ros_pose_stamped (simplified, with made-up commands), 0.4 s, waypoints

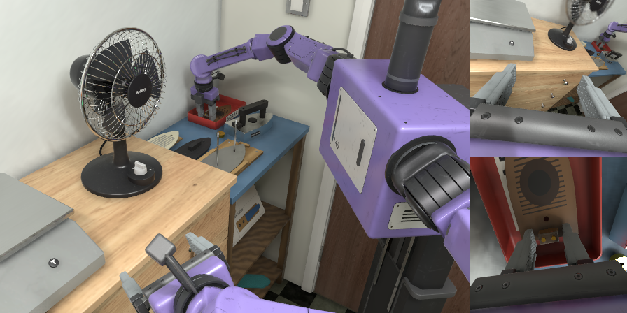R 359 -749 26, -11 -13 -99, -78 63 0, 42. L 511 301 320, 35 -87 -36, -87 -44 22, 94. Base. Camera 495 757 775, -14 -84 -52, -99 13 5
right_pose: {position: {x: 0.3590, y: -0.7492, z: 0.0261}, orientation: {x: 0.430, y: -0.899, z: 0.037, w: 0.078}}
right_gripper: {position: 0.0419}
left_pose: {position: {x: 0.5113, y: 0.3009, z: 0.3205}, orientation: {x: 0.734, y: -0.375, z: 0.429, w: 0.371}}
left_gripper: {position: 0.0940}
base: {forward: 0.0000, left: 0.0000, turn_left: 0.000}

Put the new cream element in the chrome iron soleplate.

right_pose: {position: {x: 0.3751, y: -0.7308, z: 0.0824}, orientation: {x: 0.430, y: -0.899, z: 0.033, w: 0.074}}
left_pose: {position: {x: 0.5111, y: 0.3012, z: 0.3206}, orientation: {x: 0.734, y: -0.375, z: 0.429, w: 0.371}}
base: {forward: -0.0002, left: 0.0000, turn_left: 0.001}
